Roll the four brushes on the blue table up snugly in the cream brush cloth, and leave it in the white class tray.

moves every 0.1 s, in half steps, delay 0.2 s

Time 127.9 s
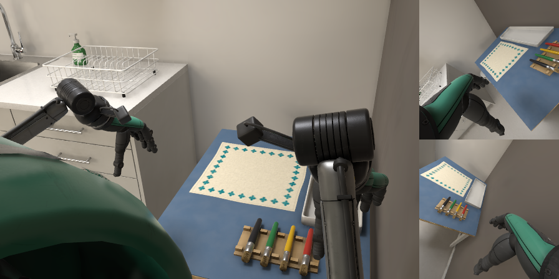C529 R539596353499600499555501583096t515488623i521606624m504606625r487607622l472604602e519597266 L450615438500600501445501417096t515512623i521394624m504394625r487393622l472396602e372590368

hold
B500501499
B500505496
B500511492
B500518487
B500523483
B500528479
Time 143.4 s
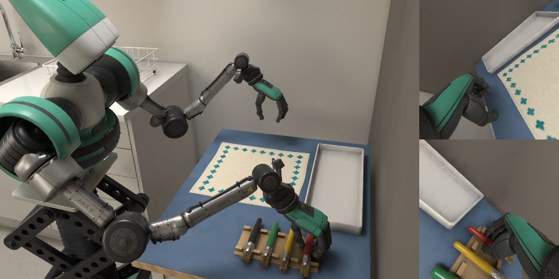C529 R550674422499600500597501478014t515531625i521561626m504560626r488560622l472562609e447646406 L545649553500600500406500535043t515482624i521424625m504424625r488423622l472421609e458653561

Rt502513495i500494497m500497499r500498499
Rt501512496r500497499
R500490500i499492498m500497499
R500470500t500511497
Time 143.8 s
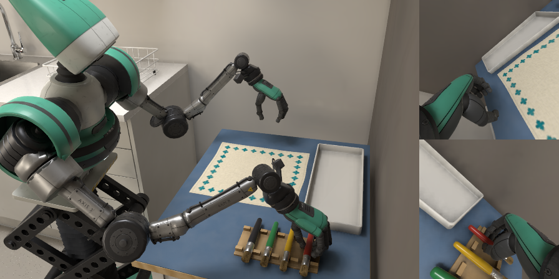C529 R550674422499600500597501478012t515533624i521560625m504560625r487557622l472557609e447646406 L545649553500600500406500535043t515482624i521424625m504424625r488423622l472421609e458653561

R492448514
R481436539
R464446571e504492498
R451468601500498500500e500500502
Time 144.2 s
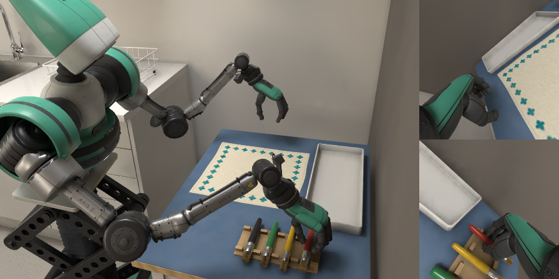C529 R550669423499600500597501478012t515533624i521560626m504559625r487556622l472557609e448645406 L545649553500600500406500535043t515482624i521424625m504424625r488423622l472421609e458653561

R441490620e498504504
R437500630e506498510
R437500630e516486508
R437498630e522478515
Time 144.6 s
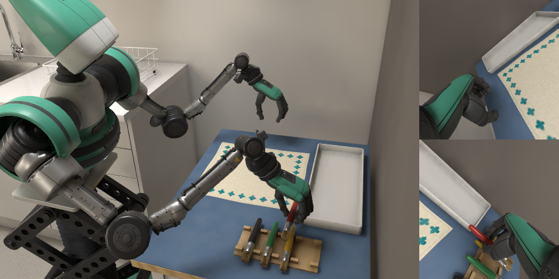C529 R541661441500600500598500479012t515533624i520560626m504559625r487556622l472557609e448645407 L545649553500600500406500535043t515482624i521424625m504424625r488423622l472421609e458653561

R435500630e527482529
R437498630e521490551
R437500628e516502572
R437498630e512502582
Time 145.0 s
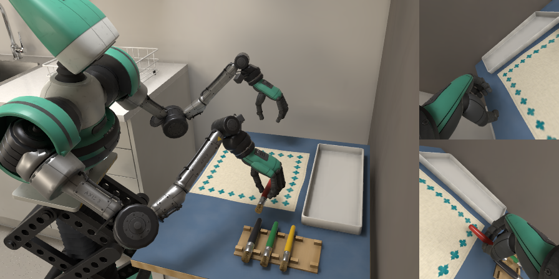C529 R528661466500600500598500479012t515533624i520560626m504559625r487556622l472557609e452641410 L545649553500600500406500535043t515482624i521424625m504424625r488423622l472421609e458653561

R437500628e518490578
R437496628t499512497e530462569
R439496626e538440565
R441502624e536428569
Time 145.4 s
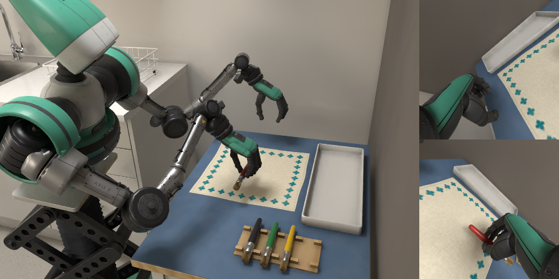C529 R515661492500600500598500479012t515533624i520560626m504559625r487556622l472557609e455641425 L545649553500600500406500535043t515482624i521424625m504424625r488423622l472421609e458653561

R451520601e526438559
R470544563e515458536
R487560526502500502500e508478510
R496558506e504494498
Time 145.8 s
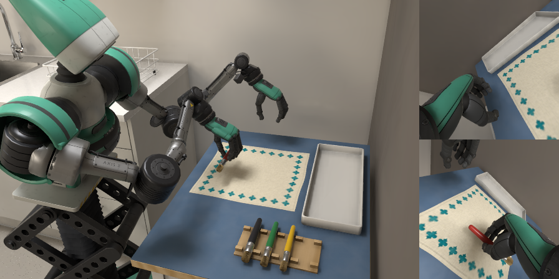C529 R503662516500600499598500479012t515533624i520560626m504559625r487556622l472557609e462628438 L545649553500600500406500535043t515482624i521424625m504424625r488423622l472421609e458653561

R500546500e500504496
R500534498
R500520500
R498512500t502514496m500496499l501498500
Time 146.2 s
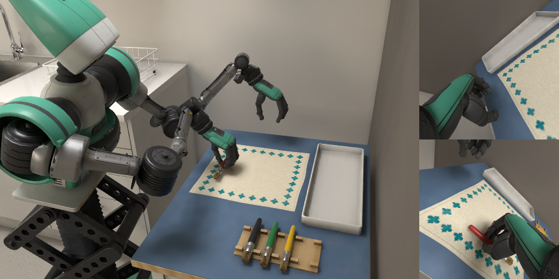C529 R502673520499600500598501479012t515533624i520560626m504559625r487556622l472557609e462626440 L545649553500600500406500535043t515482624i521424625m504424625r488423622l472421609e458653561

hold
hold
hold
R500506500t501513496
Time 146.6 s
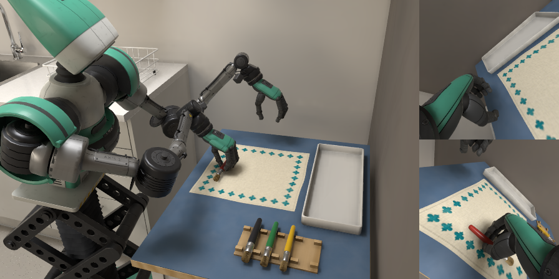C529 R502674520500600501598500479012t515533624i520560626m504559625r487556622l473556609e462627440 L544649553500600500406500535043t515482624i521424625m504424625r488423622l472421609e458653561

R502500500t501507498i500497499m500501500r500503500l499505501
R504496498t500495500i501507500m500508500r500511501l499510501
R504490498t500488500i501513500m500513500r500515501l500515500
R502474498t500486500i500512499m500514500r501510499l500512500
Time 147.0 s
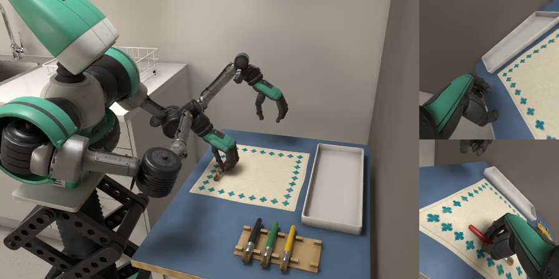C529 R502674520499600500598501479013t515533624i520561626m504560625r487558622l472558610e462627440 L545649553500600500406500535043t515482624i521424625m504424625r488423622l472421609e458653561

R502456496i500509500m500509500r500508499l501509500e512468494
R511444470t500496500r500506499l500508499e521450469
R526444435i500501500e526438437
R539464397r500502500e517456403
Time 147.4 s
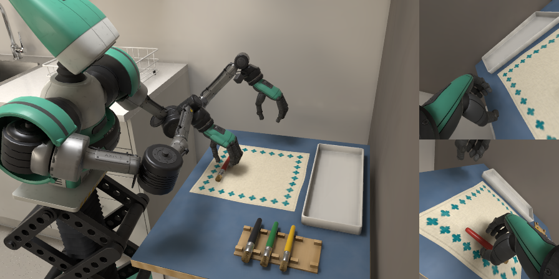C529 R503668519499600500598501479040t515520624i521574625m504574625r488572622l472572610e463624439 L545649553500600500406500535043t515482624i521424625m504424625r488423622l472421609e458653561

R549488375l500501500e503478386
R552502363e489494380
R552504361500502500500e479502385
R552504363e469506391
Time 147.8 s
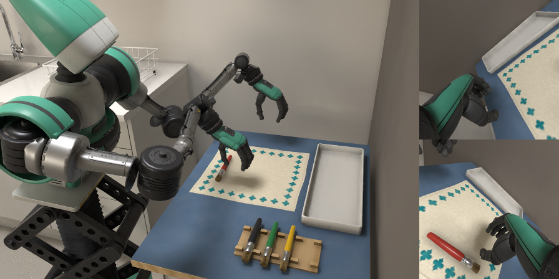C529 R511663498499600500598501479040t515519624i521574625m504575625r487575621l472577609e467616422 L545649553500600500406500535043t515482624i521424625m504424625r488423622l472421609e458653561

R550506363
R552504363
R552504361
R552504361e456488425
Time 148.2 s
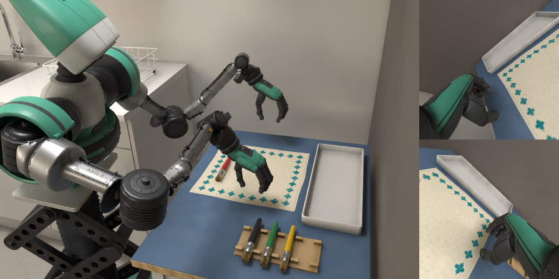C529 R522664471500600500598500478040t515519624i521574625m504575625r487575621l472577609e461616400 L545649553500600500406500535043t515482624i521424625m504424625r488423622l472421609e458653561

R552504363500502500500e458486435
R550504369e463486447
R545504379
R535502405
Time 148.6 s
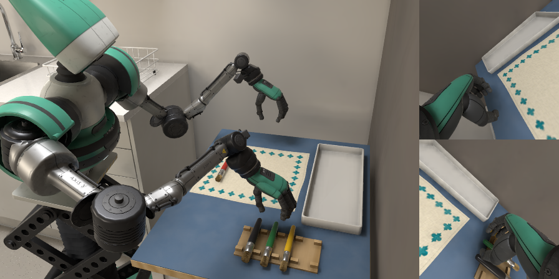C529 R533665443499600500598501478040t515519624i521574625m504575625r487575621l472577609e453614385 L545649553500600500406500535043t515482624i521424625m504424625r488423622l472421609e458653561

R524500437
R511500470
hold
hold
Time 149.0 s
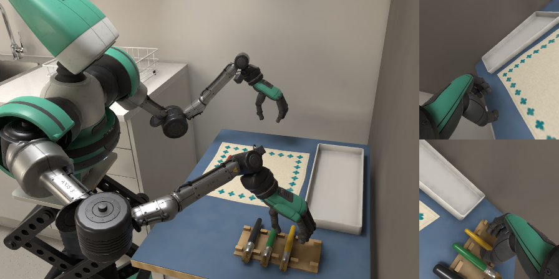C529 R539666426499600500597501478040t515519624i521574625m504575625r487575622l472577609e448613378 L545649553500600500406500535043t515482624i521424625m504424625r488423622l472421609e458653561

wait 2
R500514500t500503500i500498500m500498500r500497500l500497500
R500526502t500504500i500496500m500496500r500496500l500495500
R500532502t500501500i500499500m500499500r500496500l500496500
R500526502t500508499i500497500m500499500
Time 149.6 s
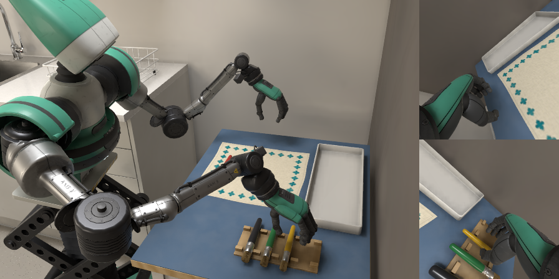C529 R540666426500600500597500478039t515520624i521574625m504574625r487574622l472576609e447613378 L545649553500600500406500535043t515482624i521424625m504424625r488423622l472421609e458653561

R500522500t500501500i500499500m500498500
R500518500t500506499i500497500m500498500
R500512500t501513497i500492499m500495499
Rt500498500i500500501m500499500
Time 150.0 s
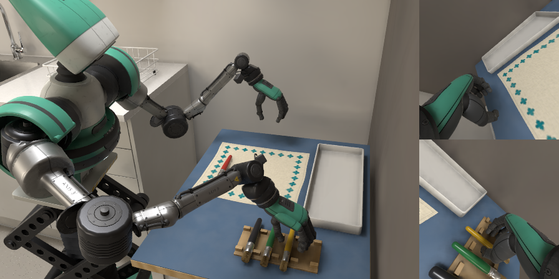C529 R540672426499600500597501478031t515526624i521570625m504572625r487570621l472573609e447616379 L545649553500600500406500535043t515482624i521424625m504424625r488423622l472421609e458653561

Ri500502500
Ri500505501
Ri500504500
Rt500503500i500496500m500496500r500495500l500495500
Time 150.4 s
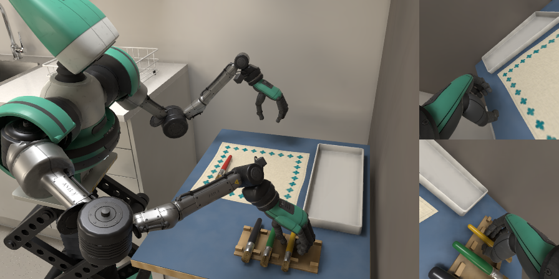C529 R540673426500600500597500478026t515528623i521567625m504569625r487570621l472573609e447617379 L545649553500600500406500535043t515482624i521424625m504424625r488423622l472421609e458653561

hold
R500502500m500496500r500495500l500495500
Rt500503500i500495500m500496500r500495500l500495500
Ri500495500m500496500r500495500l500495500
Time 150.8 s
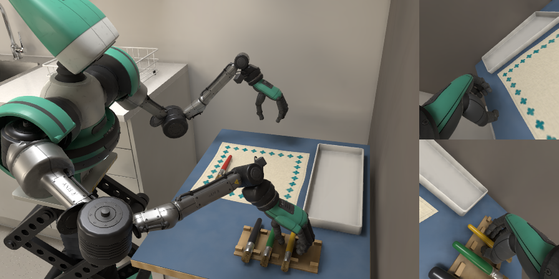C529 R540673426500600500597500478026t515526624i521567625m504567625r487567622l472569609e447617379 L545649553500600500406500535043t515482624i521424625m504424625r488423622l472421609e458653561

R498502500t500502501i500495500m500496501r500495500l500495500
Rt500503501i500494500m500496501r500495500l501495500
Rt500504500i500494500m500495500r500496500l501496500
Rt500505500m500495500
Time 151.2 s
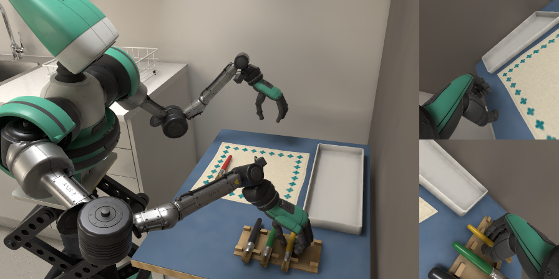C529 R540673426500600500597500478018t515529624i521563626m504562625r487561622l472563609e447617379 L545649553500600500406500535043t515482624i521424625m504424625r488423622l472421609e458653561

Rt500506500
Rt500506498i500497498m500499499r500495500l500495500
Rt500510497i500494498m500498498
Rt501513496i500493498m501497498
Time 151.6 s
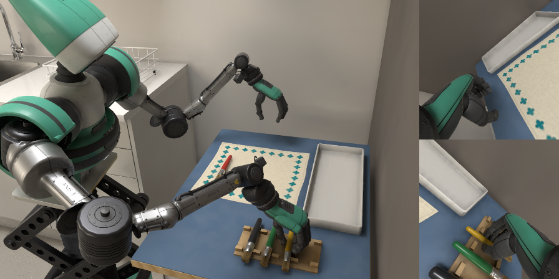C529 R540673426500600500597500478012t515531625i521558626m504558626r488557622l473559609e447617379 L545649553500600500406500535043t515482624i521424625m504424625r488423622l472421609e458653561

Rt501514496i499493498
Rt501515495i499492497m500496499l500498500
hold
Rt500514496r500497499l500499500
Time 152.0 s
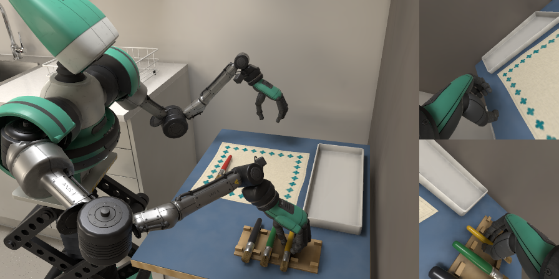C529 R540673426499600500597501478010t516532625i521557626m504557625r487554622l473555609e447617379 L545649553500600500406500535043t515482624i521424625m504424625r488423622l472421609e458653561

hold
hold
hold
hold
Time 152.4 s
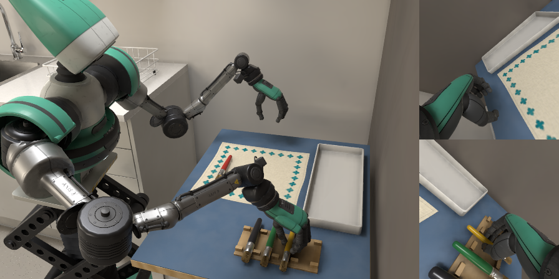C529 R540673426500600500597500478010t516532624i521558625m503557625r487554622l473553609e447617379 L545649553500600500406500535043t515482624i521424625m504424625r488423622l472421609e458653561

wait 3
R500492500
R498472500
R494450516e506476496
R487436542
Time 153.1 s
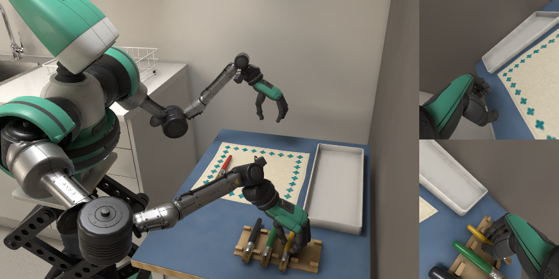C529 R540673426499600500597501478010t516532625i521558626m503557625r487553622l473553609e447616379 L545649553500600500406500535043t515482624i521424625m504424625r488423622l472421609e458653561

R476442579500498500500
R465464611
R460488631e539502553
R458498637e544504565
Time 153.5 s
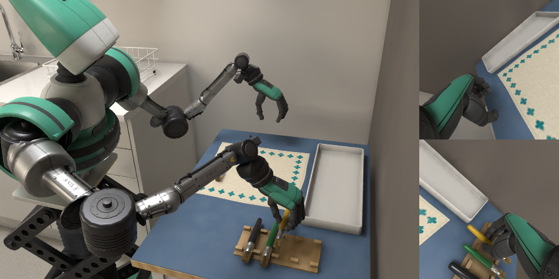C529 R536662436500600500598500478010t516532625i521558626m503557625r487553622l473553609e450612380 L545649553500600500406500535043t515482624i521424625m504424625r488423622l472421609e458653561

R458496637t499514496m501497499r501497499e546504573
R456498637e544508581
R456496637e542506589
R458494637e537504597
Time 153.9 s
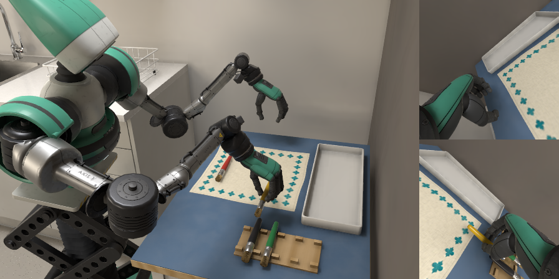C529 R527661463500600500598500478010t516532625i521558626m504557626r487553622l473553609e458613392 L545649553500600500406500535043t515482624i521424625m504424625r488423622l472421609e458653561

R456496635e531504605
R456496635e525502611
R456498635e519484614
R460500633e513476618
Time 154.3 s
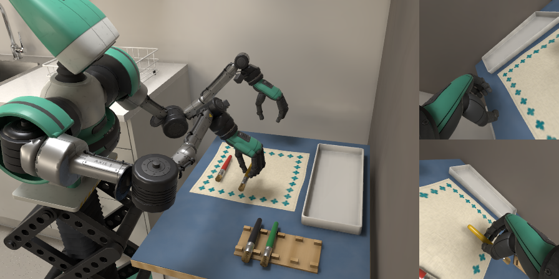C529 R519660490499600500598501478010t516532625i521558626m504557626r487553622l473553609e465614411 L545649553500600500406500535043t515482624i521424625m504424625r488423622l472421609e458653561

R467514609e503486598
R476544571e492518566
R489560532e489538532
R496560508
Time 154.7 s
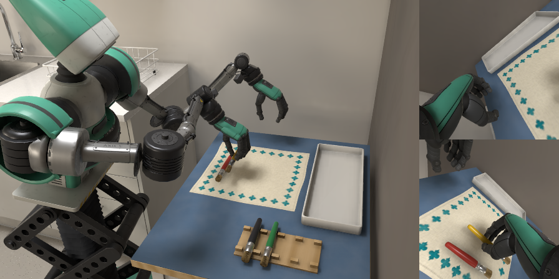C529 R511661514499600500598501478010t516532625i521558626m504557626r487553622l473553609e468611434 L545649553500600500406500535043t515482624i521424625m504424625r488423622l472421609e458653561

R500548498
R502534498
R500520500
R498508500
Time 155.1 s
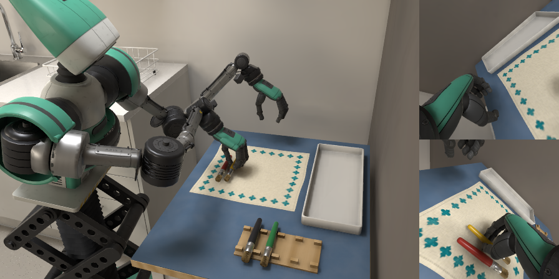C529 R510672517499600500598501478010t516532625i521558626m504557626r487553622l473553609e466618438 L545649553500600500406500535043t515482624i521424625m504424625r488423622l472421609e458653561

hold
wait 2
R502500500t499507498i500496499m500499499r500499499
R502498500t501500500i500499500m500499500r500499500
R504494500t500499500i500501500m500501500r500501500l500501500
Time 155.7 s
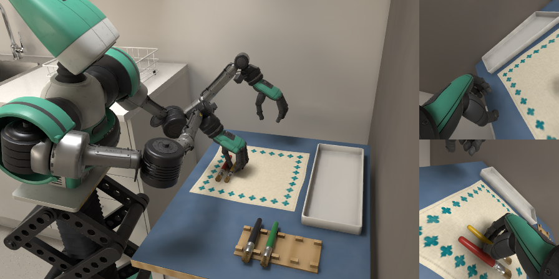C529 R510674517499600500598501478010t516532625i521558626m504557626r487553622l473553609e465619438 L545649553500600500406500535043t515482624i521424625m504424625r488423622l472421609e458653561

R504490498t500498500i500502500m500502500r500502500l500502500
R504478498t499498500i500502500m500503500r500503500l500503500
R502462496t499498500i500503500m500503500r500504500l500504500
R503446476t499493500i500508500m500510500r500511500l499511500
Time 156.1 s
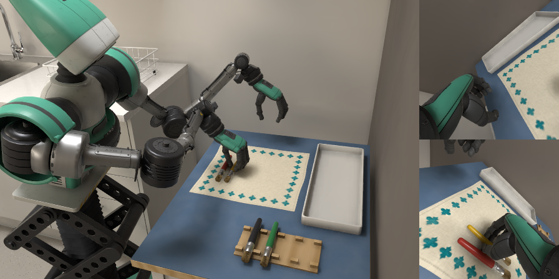C529 R510673517499600500598501478014t516530625i521559626m504558626r487553622l473554609e466619438 L545649553500600500406500535043t515482624i521424625m504424625r488423622l472421609e458653561

R509440450t500489500i500513500m500512500r500515500l500517500
R518462413i500512500m500513500l500514501e508480418
R523486385t500495500r500510500l500511500e499488394
R526504367r500506500l500506500e489496382
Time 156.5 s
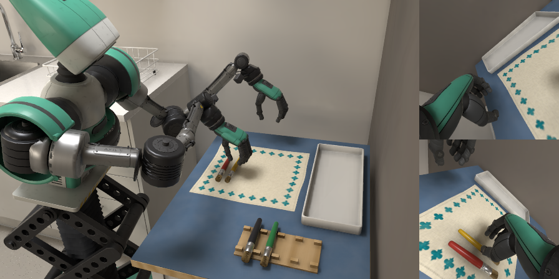C529 R512664512500600500598500478028t515524625i521567626m504567626r487564621l472565609e467615433 L545649553500600500406500535043t515482624i521424625m504424625r488423622l472421609e458653561

R524506365r500504500e479500385
R524506367r500502500e471498389
R526504369e463496395
R528504369e457494403
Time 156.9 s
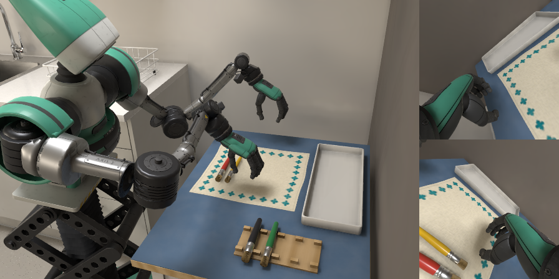C529 R517663488500600500598500478041t515519625i521574626m504575626r487574622l472576610e465614411 L545649553500600500406500535043t515482624i521424625m504424625r488423622l472421609e458653561

R526504367e452492409
R524506367500502500500e448492415
R524506369e446492425
R525506375e448492435
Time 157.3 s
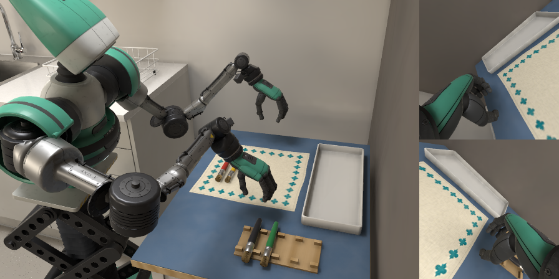C529 R523664462500600500598500478041t515519625i521575626m504575626r487575622l472576610e457613390 L545649553500600500406500535043t515482624i521424625m504424625r488423622l472421609e458653561

R523502387
R518502413
R512500444
R505500474
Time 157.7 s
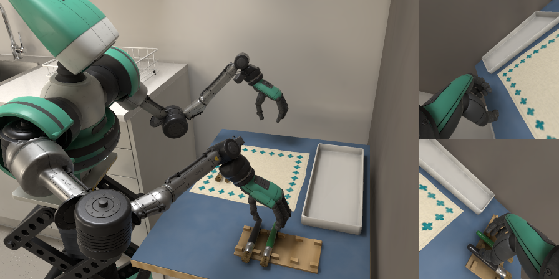C529 R528665437499600500598501478041t515519625i521575626m504575626r487575622l472576610e447611377 L545649553500600500406500535043t515482624i521424625m504424625r488423622l472421609e458653561

hold
hold
hold
hold
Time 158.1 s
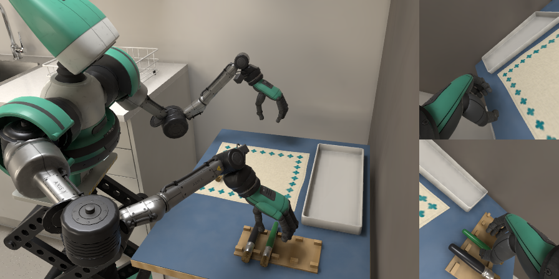C529 R529666429500600500597500478041t515519625i521575626m504575626r487575622l472576610e444611374 L545649553500600500406500535043t515482624i521424625m504424625r488423622l472421609e458653561

R500510500t500505500i500495500m500497500r500497500l500498500
R500522500t500507500i500493500m500494500r500495500l500496500
R500530500t500507500i500493500r500495500
R500528502t500507499i500493499m500494499r500495500l500496500
R500526502t500506499i500493499m500494499r500495500l500495500
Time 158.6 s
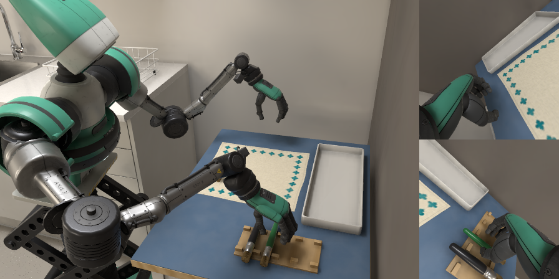C529 R529668429499600500597501478031t515524625i521569626m504571626r487571622l472574610e444612374 L545649553500600500406500535043t515482624i521424625m504424625r488423622l472421609e458653561

R500522500t500505500i500494500m500495500r500495500l500495500
R500512498t499504500i500496500m500496500r500495500l500494500
Rt499503500i500496500m500496500r500495500l500494500
Rt500505500i500495500m500495500r500495500l501494500
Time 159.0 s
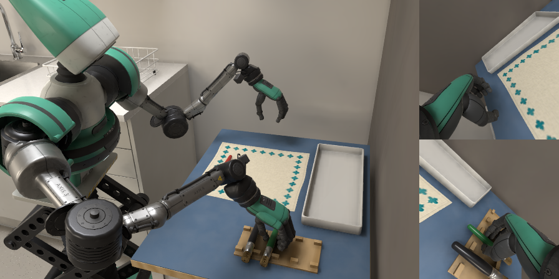C529 R530673429500600500597500478018t516530625i521562625m504564625r487565622l472568610e444614375 L545649553500600500406500535043t515482624i521424625m504424625r488423622l472421609e458653561

Rt499500500i500499500r500495500l501494500
Rm500495500r500495500
Rt500506498i500496498m500500499r500494500l500495500
Rt501511497i500493498m500500499
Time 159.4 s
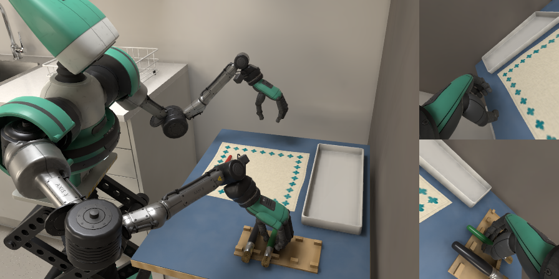C529 R529673429500600500597500478014t515531625i521560626m504560625r487559622l473561610e444614375 L545649553500600500406500535043t515482624i521424625m504424625r488423622l472421609e458653561

R498500500t501516496i500491498m500499499
R500482500
R500460504m500498499r501497499e504480498
R497440532t500513496i499491497r501496498e516474508
